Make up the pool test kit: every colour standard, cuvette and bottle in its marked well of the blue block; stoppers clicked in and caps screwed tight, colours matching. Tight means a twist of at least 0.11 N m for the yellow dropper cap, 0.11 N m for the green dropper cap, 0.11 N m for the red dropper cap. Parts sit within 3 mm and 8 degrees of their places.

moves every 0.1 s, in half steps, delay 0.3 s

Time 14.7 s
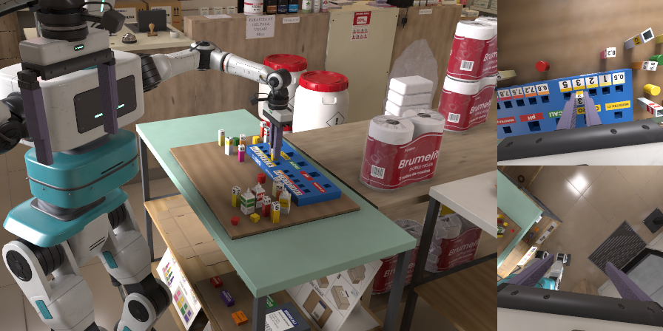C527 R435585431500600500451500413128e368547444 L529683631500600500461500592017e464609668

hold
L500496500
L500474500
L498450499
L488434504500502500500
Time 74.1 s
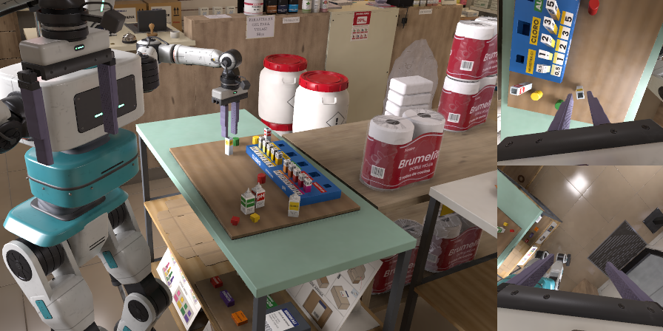C527 R435585431500600500451500413128e367547444 L489675653500600499431499428035e418609678

L500540500
L500536500
L500526500
L500516500502500501477
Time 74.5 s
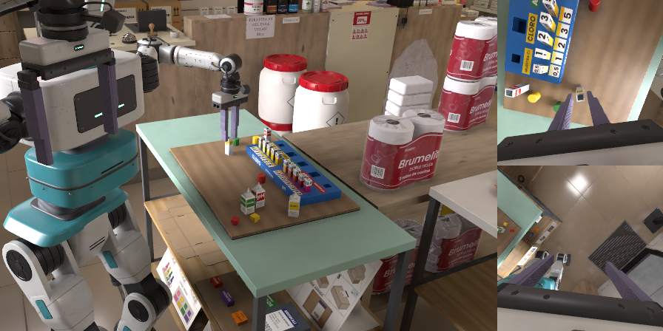C527 R435585431500600500451500413128e367547444 L489679653499600499431499428035e418609678

L500508500
hold
hold
hold
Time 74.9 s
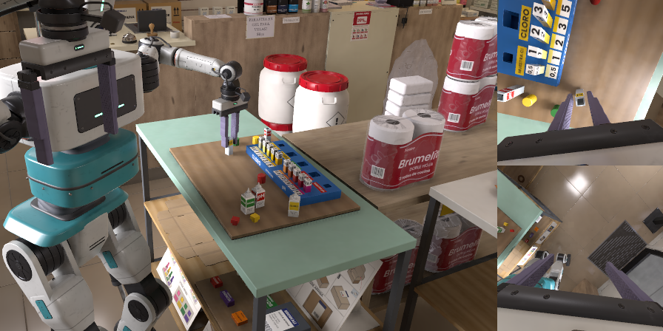C527 R435585431500600500451500413128e367547444 L489684653499600500431499428035e419609678

hold
L500496500498502499500
L504472501498504499492e498506499
L512444502500508500500e508504501
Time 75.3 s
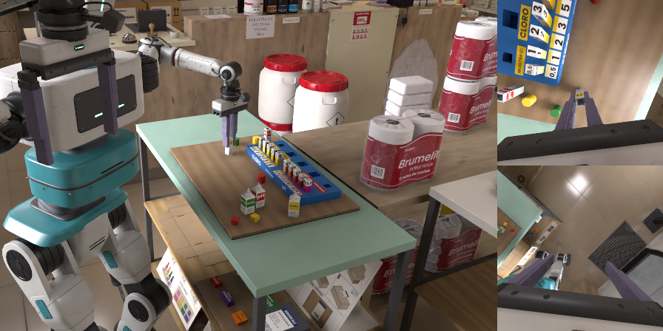C527 R435585431500600500451500413128e367547444 L489685653499600500431500428020e419609678

L533424503500512500500e535496502
L557420508500518500500e561492503
L583436513500520500500e587490500
L601456515502520501500e602488495
